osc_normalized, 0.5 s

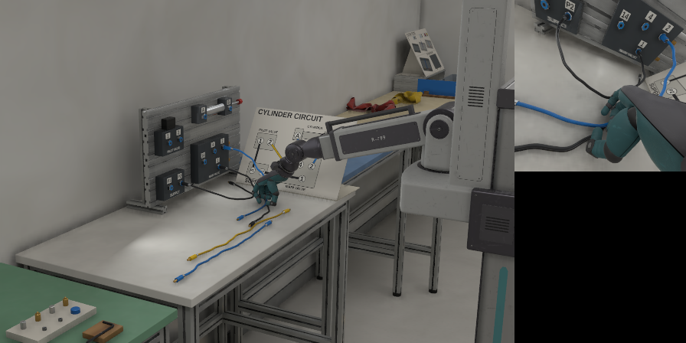R 647 7 3, 1 22 -98, 94 -33 -6, 10, tips 18 27 104, 18 69 105, 7 36 86, -9 32 79, -18 33 70. Base. Camera -457 2199 809, 44 -86 -27, -89 -46 0

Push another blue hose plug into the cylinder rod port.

[-0.008, 0.078, 0.000, 0.000, 0.000, 0.000, 0.78, 0.000, 0.000, 0.000, 0.000, 0.000, 0.000, 0.000, 0.000, 0.000, 0.000, 0.000, 0.000, 0.000, 0.000, 0.000, 0.007, -0.063, 0.000]
